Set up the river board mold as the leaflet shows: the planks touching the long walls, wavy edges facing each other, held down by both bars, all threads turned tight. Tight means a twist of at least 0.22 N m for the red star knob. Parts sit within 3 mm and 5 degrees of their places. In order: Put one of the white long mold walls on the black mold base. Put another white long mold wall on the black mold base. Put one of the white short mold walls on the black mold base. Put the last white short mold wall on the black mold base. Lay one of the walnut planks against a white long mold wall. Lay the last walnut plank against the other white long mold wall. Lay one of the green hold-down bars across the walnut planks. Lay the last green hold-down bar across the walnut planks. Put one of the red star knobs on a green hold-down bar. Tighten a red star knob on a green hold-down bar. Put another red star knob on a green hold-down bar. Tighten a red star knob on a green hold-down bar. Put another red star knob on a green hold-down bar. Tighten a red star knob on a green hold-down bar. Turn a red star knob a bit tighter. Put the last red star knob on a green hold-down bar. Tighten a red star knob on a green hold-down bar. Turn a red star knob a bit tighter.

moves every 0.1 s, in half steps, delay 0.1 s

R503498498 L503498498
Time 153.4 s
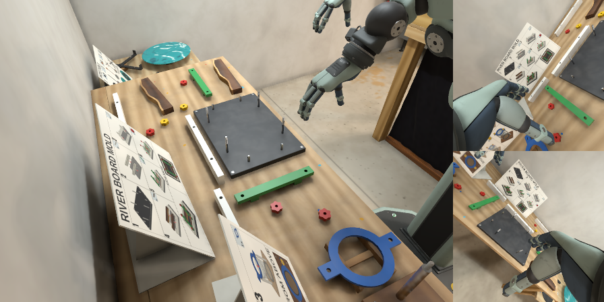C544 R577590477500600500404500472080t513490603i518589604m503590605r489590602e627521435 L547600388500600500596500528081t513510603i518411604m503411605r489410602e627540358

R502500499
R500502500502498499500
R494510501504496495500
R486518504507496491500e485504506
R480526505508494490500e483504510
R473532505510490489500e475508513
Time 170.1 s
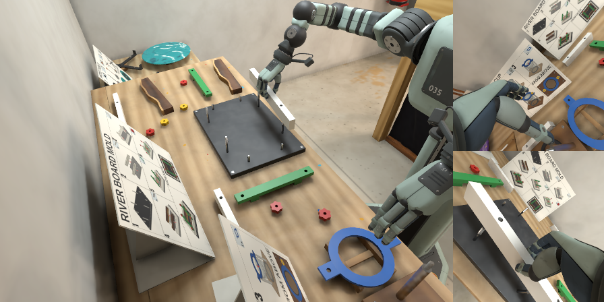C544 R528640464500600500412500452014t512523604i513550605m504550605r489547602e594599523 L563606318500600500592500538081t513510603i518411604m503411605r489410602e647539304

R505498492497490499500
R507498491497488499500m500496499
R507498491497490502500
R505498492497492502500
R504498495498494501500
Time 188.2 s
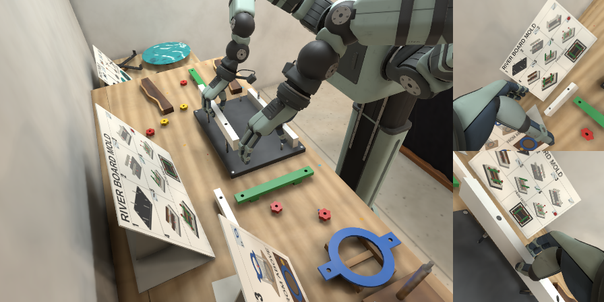C544 R482640444500600500412500453014t513524604i518552605m503551605r489549602e509552511 L511606364500600500592500538081t513510603i518411604m503411605r489410602e596540351

hold
hold
hold
R495502503500498500500
R490508503501496502500
R492510502501496502500
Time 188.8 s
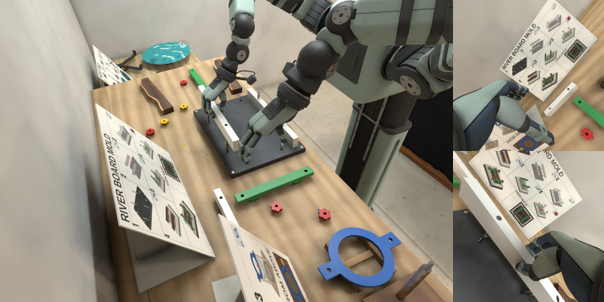C544 R481641444500600501412500452014t512524604i518552605m503551605r489549602e508553511 L512606364500600500592500538081t513510603i518411604m503411605r489410602e596540351

R498508501
R501506502
R503506501
hold
hold
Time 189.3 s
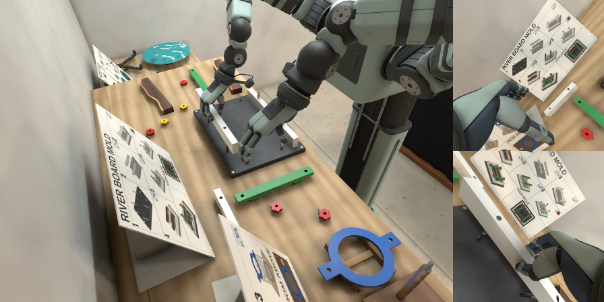C544 R480644444499600501413500450014t512524604i518552605m503551605r489549602e507554510 L512606364500600500592500538081t513510603i518411604m503411605r489410602e596540351

hold
R503508501
R503520501
R503532501
R501538502
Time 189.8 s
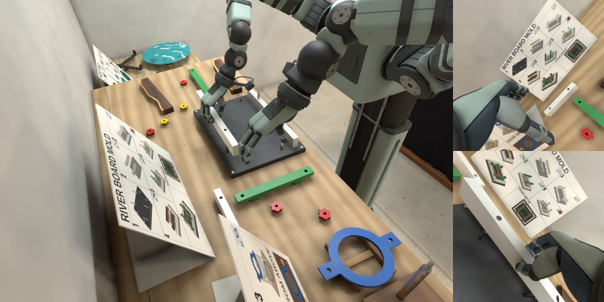C544 R480647444499600501413500450014t512524604i518552605m503551605r489549602e506556509 L512606364500600500592500538081t513510603i518411604m503411605r489410602e596540351

R501540502
R503540501
R503534501
R503526501
R503514501t500526490r501492496
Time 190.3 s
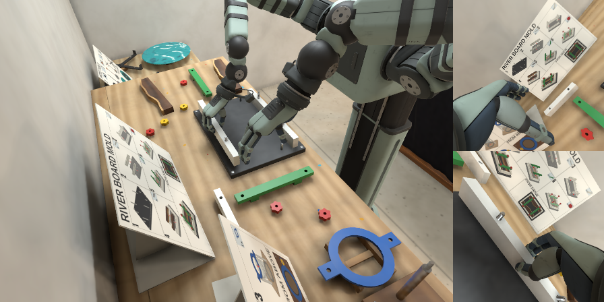C544 R480657444499600501413500450014t512524604i518552605m503551605r489549602e503563506 L511606364500600500592500538081t513510603i518411604m503411605r489410602e596540351

R503506501
hold
R501498502502500499500
hold
hold
